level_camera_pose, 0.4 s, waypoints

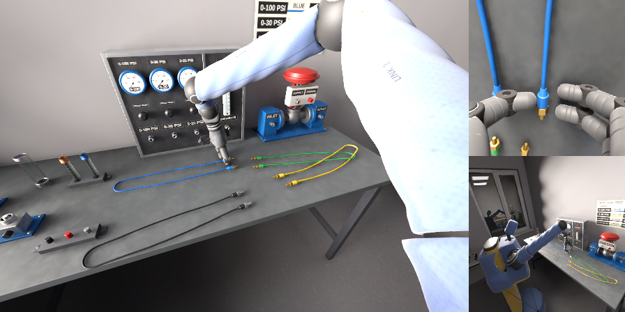R -41 514 670, 22 97 6, -30 0 95, 25, tips 0 -25 159, 15 23 160, -15 23 160. Base. Head -3 36. Camera 521, 0 59 81, 100 0 0
R490628418522597506470500595025t500500500i500500500m500500500 B500500500 E500500

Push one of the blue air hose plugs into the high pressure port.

R490629418522597507470500595026i500501500 E501500
